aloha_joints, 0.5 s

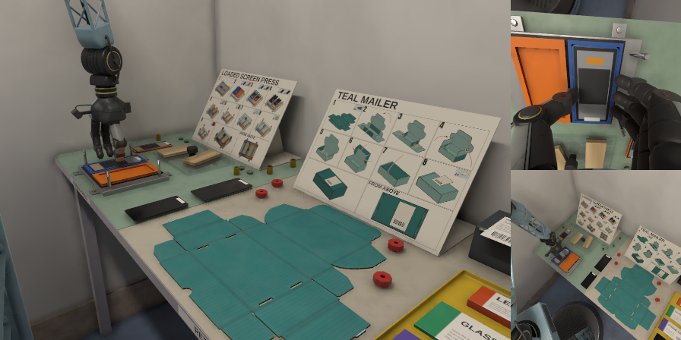R joints 27 56 -2 111 11 13 -60, 574 -281 55, 1 0 -100, 93 36 1, 57, tips 0 -41 176, 30 39 178, 0 39 178, -30 39 178. Torso joints 688. Base. Camera -603 -370 435, 89 -28 -37, -29 -96 1
[0.468, 0.979, -0.042, 1.937, 0.188, 0.224, -1.046, 0.37, 0.000, -0.041, 0.176, 0.030, 0.039, 0.178, 0.000, 0.039, 0.178, -0.030, 0.039, 0.178, 0.688, 0.000, 0.000, 0.000]

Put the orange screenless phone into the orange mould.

[0.426, 0.969, -0.079, 1.768, 0.182, 0.406, -1.000, 0.38, 0.000, -0.041, 0.176, 0.030, 0.039, 0.178, 0.000, 0.039, 0.178, -0.030, 0.039, 0.178, 0.688, 0.000, 0.000, 0.000]
